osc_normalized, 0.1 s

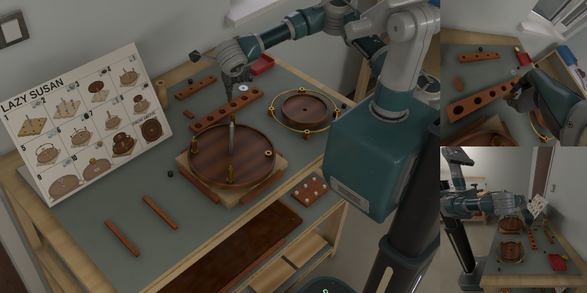R 566 -37 131, 1 1 -100, 59 -81 -1, 2, tips 15 35 124, 16 58 125, 7 45 63, -10 43 56, -22 42 51. Base. Camera -291 785 1066, 53 -48 -70, -68 -74 0

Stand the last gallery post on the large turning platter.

[-0.067, 0.006, -0.002, 0.004, 0.005, -0.104, 1.00, 0.000, 0.000, 0.000, 0.000, 0.000, 0.000, 0.000, 0.000, 0.000, 0.000, 0.000, 0.000, 0.000, 0.000, 0.000, 0.000, 0.000, 0.000]
